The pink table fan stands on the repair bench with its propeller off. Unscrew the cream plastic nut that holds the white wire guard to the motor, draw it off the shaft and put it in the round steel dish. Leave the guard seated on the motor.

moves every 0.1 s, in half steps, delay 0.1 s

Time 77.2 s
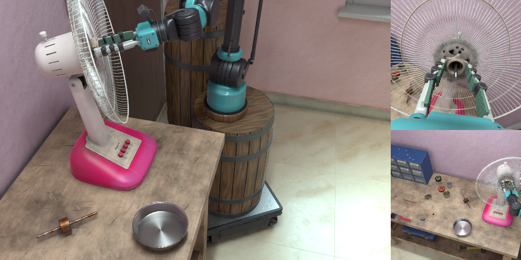C541 R437659521403520486484489598049

R503496503601480516500
R503496503592482514500
R503496503566488512500
R503496503531494505500
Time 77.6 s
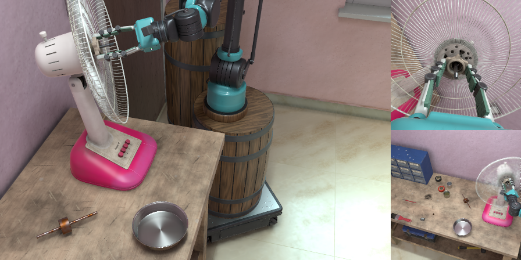C541 R437659521403520487476426563049

hold
hold
R501496504500502500521
hold
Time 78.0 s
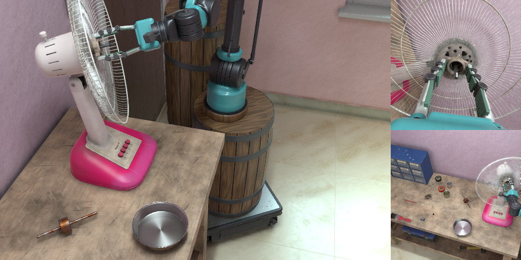C541 R437659521403520487476421556049

hold
hold
hold
hold
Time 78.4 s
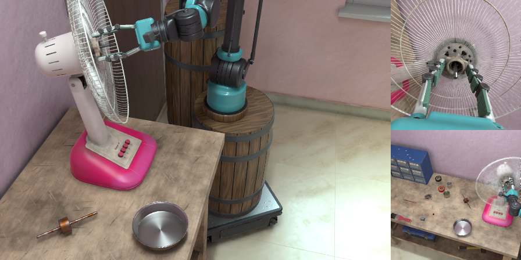C541 R437659521403520487476421556067

hold
hold
R502498501494500500500
R502496501465506496500
R502496501433514491500
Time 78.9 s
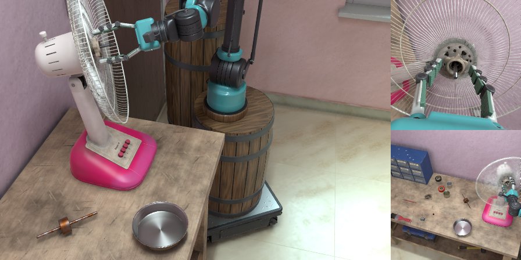C541 R437659521403520487476422558070

R501498502410518485500
R501498502397520485500
R501496504393522484500
R502498501395522483500
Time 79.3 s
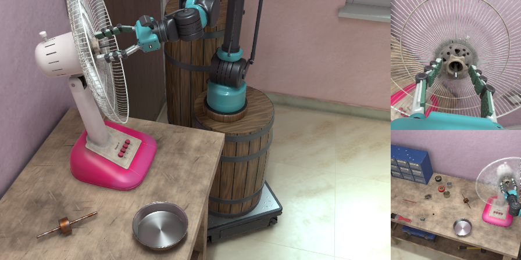C541 R437659521403520487482474595070

R501498502395522483500
R501496502393522484500
R501496504393522484500
R503498503394522486500
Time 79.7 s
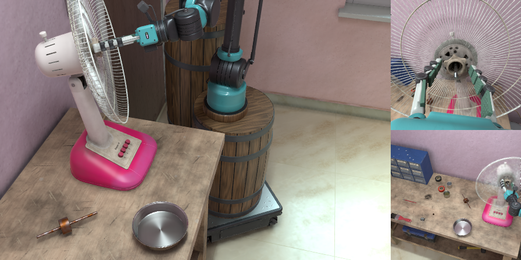C541 R437659521403520486502561579070

R502498501395520485500
R501498502395520483500
R501498502393522484500
R501496502393522484500
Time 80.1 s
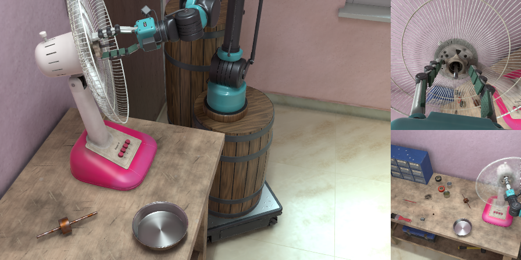C541 R437659521403520486517597520070

R501496502393520484500
R501498502395520483500
R502498501395522483500
R502496501393522484500
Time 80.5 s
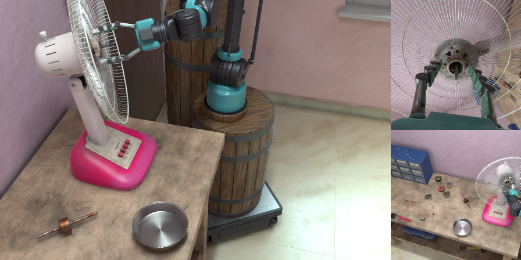C541 R437659521403519486524577441070

R501496502393520484500
R501498504395520483500
R501498504395522483500
R502498501393522484500
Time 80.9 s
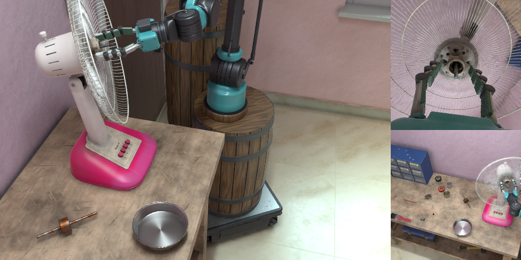C541 R437659521403519486516507401070

R502498501393520484500
R501496502395520483500
R501496502404520485500
R501498502419516487500
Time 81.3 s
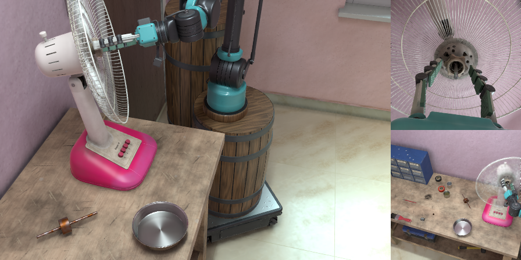C541 R437659521403519487497433426070

R503498503452510493500
R501496504483504499500
hold
hold
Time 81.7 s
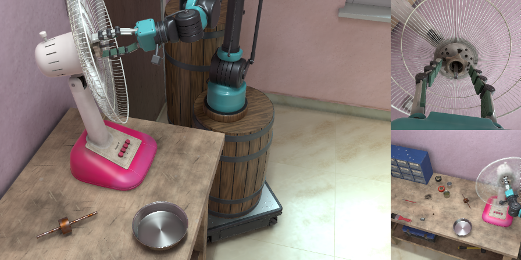C541 R437659521403519487488410458070

R502498501502500499460
R502498501500500500460
R502498501500500500460
hold
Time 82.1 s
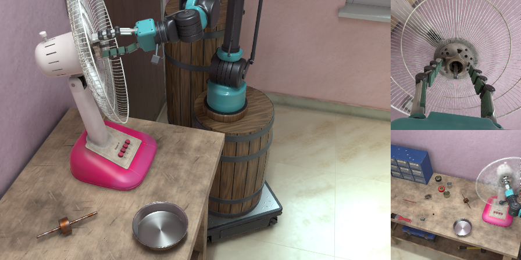C541 R437659521403519487488410458066

R501496502500500500460
R501496504500500500460
R501496504504498501490
R501496504535492506490
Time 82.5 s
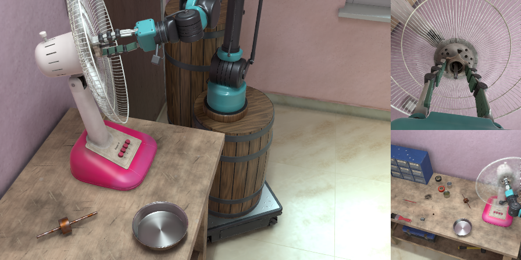C541 R437659521403519487488410458049

R501496504568486511490
R501496504590482515500
R501496504601480516500
R501496504605478517500
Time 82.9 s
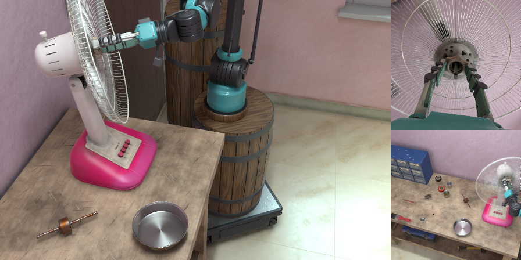C541 R437659521403519487498437422049

R503496503607478516500
R503496503607480516500
R503496503605480517500
R503496503607480516500
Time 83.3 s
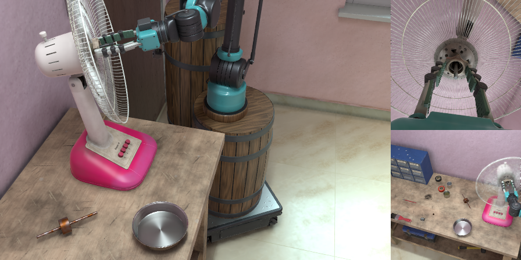C541 R437659521403519486518523404049

R503496503607480516500
R501496504607480516500
R501496504607480516500
R503496503607480516500
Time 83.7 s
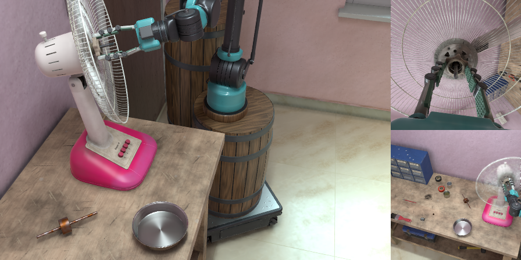C541 R437659521403519485524586455049

R503496503605480517500
R503496503605480517500
R503496503607480516500
R503496503607480516500
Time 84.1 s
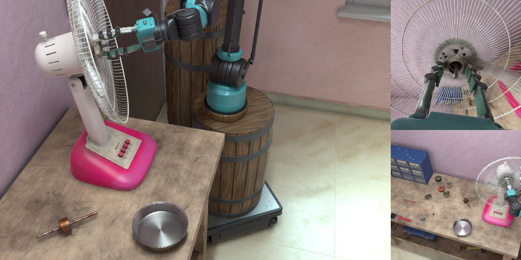C541 R437659521403520485516596525049

R503496503607480516500
R503496503607480516500
R503496503607480516500
R503496503607480516500
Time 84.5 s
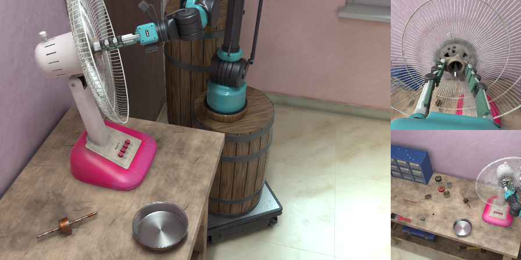C541 R438659521403520486497548588049

R503496503608480518500
R503496503608480518500
R501496504605482517500
R501496504596482515500
